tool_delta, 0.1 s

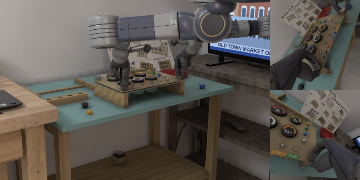R 214 409 1685, -1 100 0, -34 0 94, 17, tips 16 29 124, 23 62 126, 7 61 126, -10 42 56, -22 42 51. L -41 410 1492, 0 100 -1, 3 -1 -100, 17, tips 16 -31 124, 24 -61 125, 6 -63 126, -10 -43 56, -22 -42 51. Base. Camera 500, 0 27 96, 100 -1 0

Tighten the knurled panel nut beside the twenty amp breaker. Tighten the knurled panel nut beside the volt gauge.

R501498499501499532485t503516495i498489496m499489495r500500500l501500500 L499499500500500532485t500482494i498508498m499509496r500500500l500500500 B500500500
